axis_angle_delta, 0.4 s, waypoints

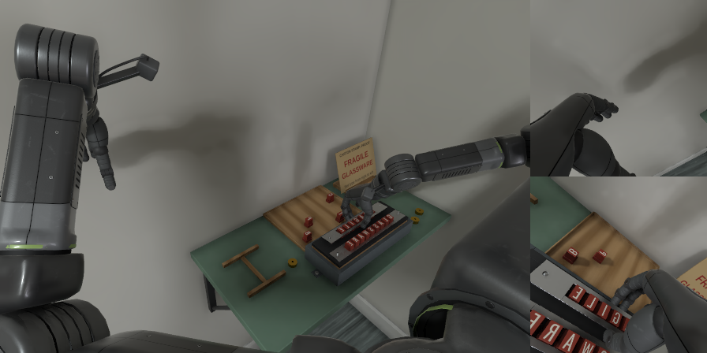R 420 -291 78, -9 -1 -100, 100 -1 -9, 32, tips 14 23 124, 24 70 125, 6 70 125, -11 43 56, -22 41 51. L 556 287 414, 0 0 -100, -100 0 0, 96, tips 15 12 123, 21 -106 124, 4 -106 125, -13 -107 122, -28 -104 102. Base. Camera 18 349 704, 66 -51 -56, -61 -79 0

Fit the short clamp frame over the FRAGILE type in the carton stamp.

right position: 0.1 -0.1 0.0; gripper: 1.7; thumb: 0.1 1.0 -0.2; index: -0.1 -0.5 -0.1; middle: 0.0 -0.5 -0.2; ring: 0.0 0.0 0.0; little: 0.1 -0.1 0.0
left position: 0.0 0.0 0.0
base: 0.0 0.0 0.0
